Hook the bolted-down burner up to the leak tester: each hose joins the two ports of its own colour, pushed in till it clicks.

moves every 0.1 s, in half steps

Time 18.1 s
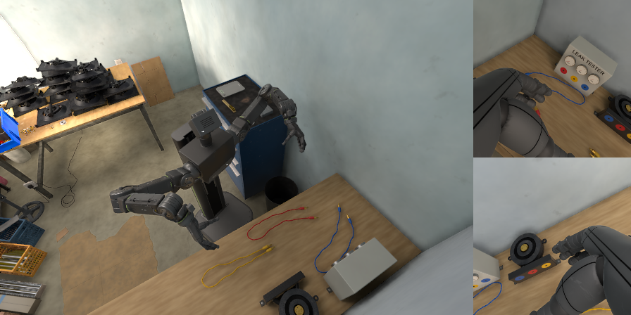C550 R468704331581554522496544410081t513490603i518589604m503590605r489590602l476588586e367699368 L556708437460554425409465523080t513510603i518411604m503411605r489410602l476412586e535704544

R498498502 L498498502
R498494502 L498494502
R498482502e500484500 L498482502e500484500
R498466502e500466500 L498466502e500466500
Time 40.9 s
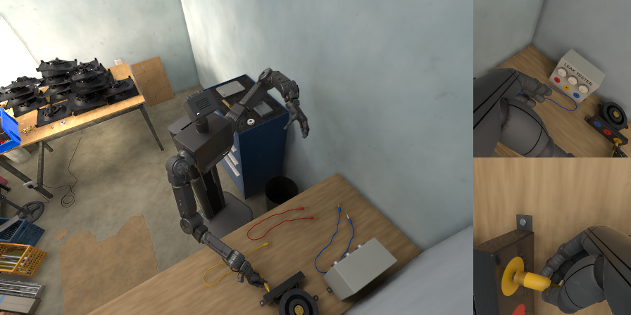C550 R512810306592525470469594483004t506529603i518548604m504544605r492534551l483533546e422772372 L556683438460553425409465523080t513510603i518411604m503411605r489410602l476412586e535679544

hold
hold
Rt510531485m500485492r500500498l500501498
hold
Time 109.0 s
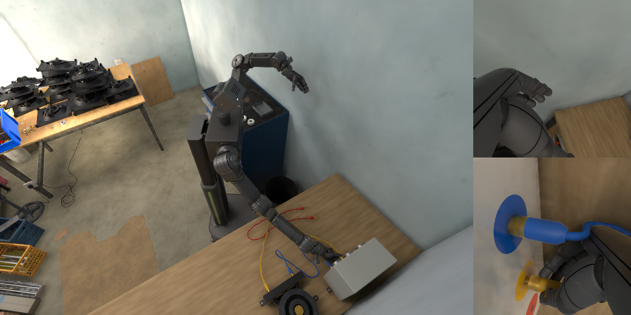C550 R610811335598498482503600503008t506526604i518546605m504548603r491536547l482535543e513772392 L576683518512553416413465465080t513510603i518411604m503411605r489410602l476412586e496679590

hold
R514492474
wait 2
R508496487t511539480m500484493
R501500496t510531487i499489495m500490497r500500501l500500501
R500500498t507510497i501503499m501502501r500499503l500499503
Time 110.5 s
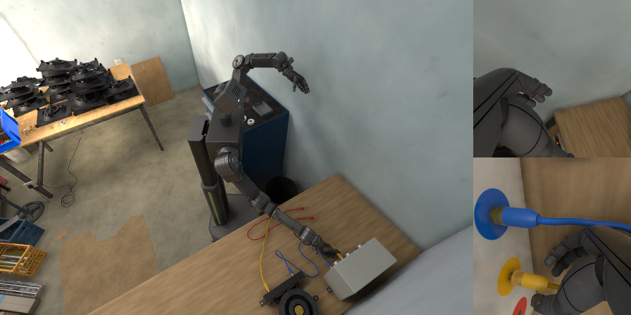C550 R607810340596510473488599494032t513518604i520565605m505560605r491534555l482533550e511776402 L577683517512554416413465465080t513510603i518411604m503411605r489410602l476412586e496679590

R495498509
Ri500496500
hold
Rl500500501
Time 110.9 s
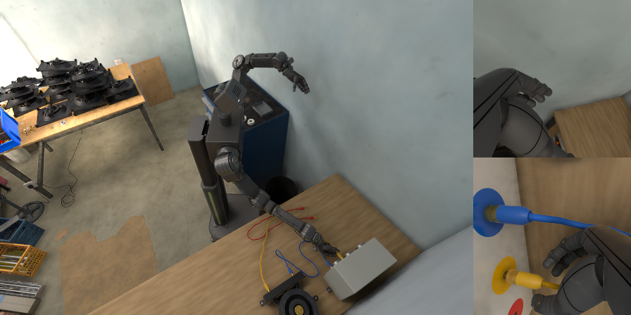C550 R606810341595512471485599492030t512518604i520561606m505560605r491534555l482533550e512777404 L577683517512554416413465465080t513510603i518411604m503411605r489410602l476412586e496679591

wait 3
R496498501
hold
hold
R498498500
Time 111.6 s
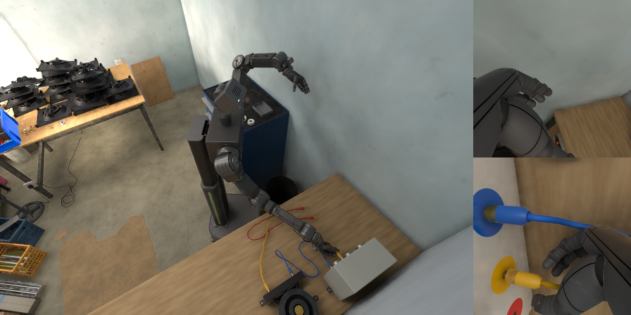C550 R606810341595512471485599492030t512518604i520560606m505560605r491534555l482533550e511777405 L577683517512554416413465465080t513510603i518411604m503411605r489410602l476412586e496679591

Rl500500499
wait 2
R500498500t500504500i500494500m500496500
R502498500
Rt500504500i500494499m500496500
Rt500504500i500494499m500496500
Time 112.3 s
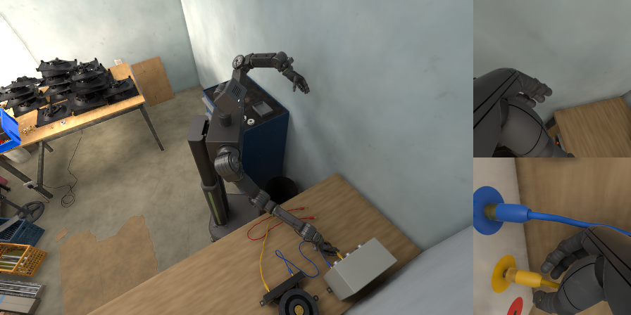C550 R607810342595512471485599492020t513522604i520554605m505556605r491534555l482533550e512777405 L577683517512554416413465465080t513510603i518411604m503411605r489410602l476412586e496679591

Ri500495500m500496500
Rt500503500m500496500
Rt500503500i500496500m500496500
Rt500504500i500495500m500496500
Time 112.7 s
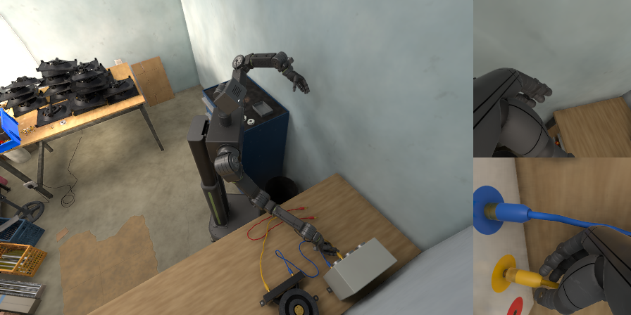C550 R607810342595512471485599492012t513526604i520549605m505551605r491534555l482533550e512777405 L577683517512554416413465465080t513510603i518411604m503411605r489410602l476412586e496679591

R497496495t500504500i500498500m500495500
R497494493t500504500i500501500m500495500
R500494490t500504500m500495500
R502496486t500499500m500495500
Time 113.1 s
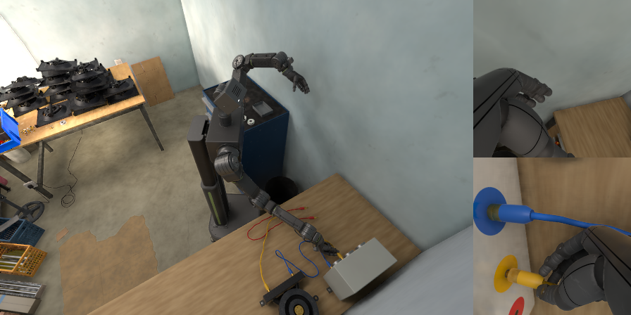C550 R607810341595512471485599492006t512529604i520549606m505546605r491534555l482533550e512777404 L577683517512554416413465465080t513510603i518411604m503411605r489410602l476412586e496679591

R504496484m500495500
R507498483m500495500
R509500481m500494500
R509500479t503506499i499497499m500497498
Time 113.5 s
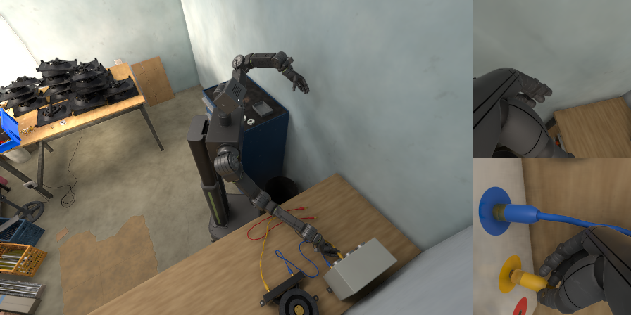C550 R607810340595512472485599492008t509526604i520549606m505542606r491534555l482533550e513776403 L576683517512553416413465465080t513510603i518411604m503411605r489410602l476412586e496679591

R507498481t505519494i498491497m499492495r500500498l500500499
Rt507530487i497486494m499487491l501500498
R504498484500502500500t508533484i497485493m499485490r500500497
Rl501501498
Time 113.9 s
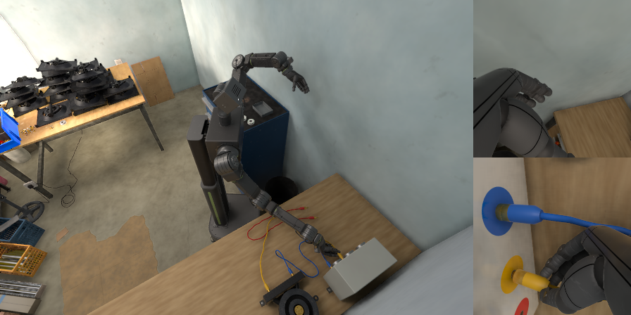C550 R608809339595512472485599492004t508528604i518547605m504543605r491534553l482533548e513775402 L576683518512553416413465465080t513510603i518411604m503411605r489410602l476412586e496679590

Rr500500498l501500498
R504498486r500500498l500500498
R504500484
R503502482r500500498l500500498
R501502480
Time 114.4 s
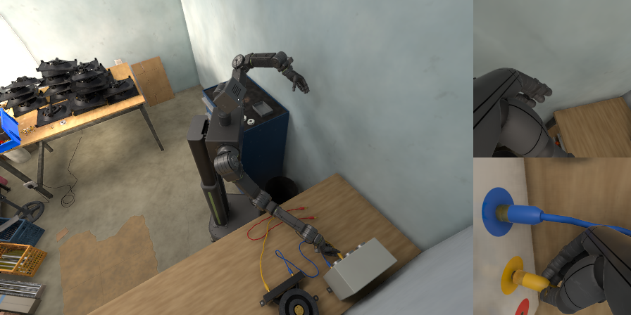C550 R608810339595512472485598492004t507528604i515547605m505543605r492534550l482533545e513775402 L576683518512553416413465465080t513510603i518411604m503411605r489410602l476412586e496679590

Rr500501498l500501498
hold
hold
Rr500501499l500501499
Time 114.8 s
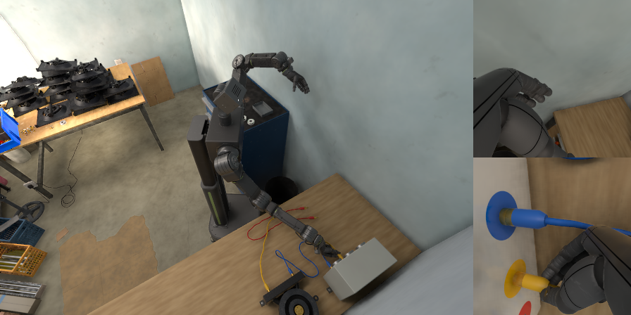C550 R608810338595512472485598492004t507529603i515547605m505543605r492534549l482534544e513775401 L577683517512554416413465465080t513510603i518411604m503411605r489410602l476412586e496679590

hold
R501500492t509529486i502486494m499485491r500501499
R498500498t508526489i502488495m499487492r500501499
R495498505t508524490m499487493
